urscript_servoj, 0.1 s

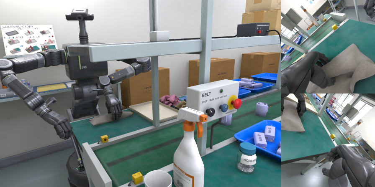R joints 85 63 -110 91 114 -19 -36, 528 -291 16, 11 11 -99, 73 66 16, 30, tips 15 24 124, 21 69 126, 4 69 125, -12 70 122, -28 72 109. L joints 82 17 -108 108 32 -81 104, 447 -2 17, 3 1 -100, -100 0 -3, 50, tips 16 -14 124, 21 -79 125, 4 -79 125, -13 -76 122, -28 -76 109. Torso joints 246. Base. Camera 1483 -398 461, -83 48 -27, 51 86 -5
servoj([1.4910, 1.0947, -1.9219, 1.5797, 1.9844, -0.3242, -0.6321]) # right
rq_move(175) # right
set_thumb([0.015, 0.024, 0.124]) # right
set_index([0.021, 0.069, 0.126]) # right
set_middle([0.004, 0.069, 0.125]) # right
set_ring([-0.012, 0.070, 0.122]) # right
set_little([-0.028, 0.072, 0.109]) # right
servoj([1.4386, 0.3026, -1.8798, 1.8909, 0.5649, -1.4189, 1.8206]) # left
rq_move(123) # left
set_thumb([0.016, -0.014, 0.124]) # left
set_index([0.021, -0.079, 0.125]) # left
set_middle([0.004, -0.079, 0.125]) # left
set_ring([-0.013, -0.076, 0.122]) # left
set_little([-0.028, -0.076, 0.109]) # left
set_torso([0.246])
set_base([0.000, 0.000, 0.0000])

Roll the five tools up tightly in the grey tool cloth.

set_index([0.021, 0.070, 0.126]) # right
set_ring([-0.013, 0.069, 0.122]) # right
servoj([1.4375, 0.3025, -1.8803, 1.8904, 0.5645, -1.4179, 1.8213]) # left
rq_move(132) # left
set_thumb([0.015, -0.016, 0.124]) # left
set_index([0.021, -0.078, 0.125]) # left
set_middle([0.004, -0.078, 0.125]) # left
set_ring([-0.013, -0.074, 0.121]) # left
set_base([0.000, 0.000, 0.0001])
